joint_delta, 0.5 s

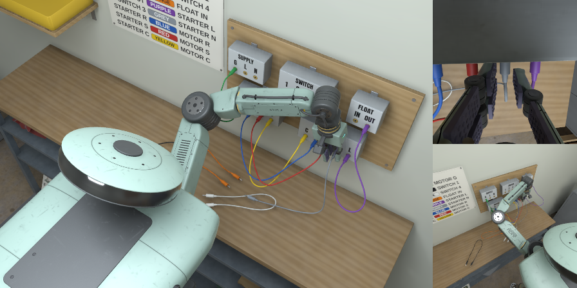R joints -24 110 70 93 -104 -95 -76, 703 -256 256, 19 -17 -97, 0 -99 17, 19. Torso joints 621. Base. Camera -238 -488 1410, 52 37 -77, 56 -83 -1

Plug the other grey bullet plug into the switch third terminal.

R456541429619428488393500 B500500500
